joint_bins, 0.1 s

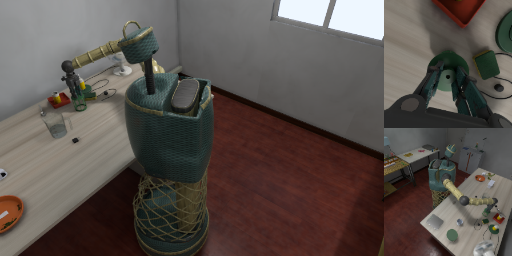R joints 109 54 58 90 101 74 -133, 804 -424 129, 0 0 -100, -29 -96 0, 29. Torso joints 601. Base. Camera -405 1166 1350, 16 -74 -65, -98 -20 0

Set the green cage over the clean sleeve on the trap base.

129 128 128 128 128 129 128 0 128 128 128 128
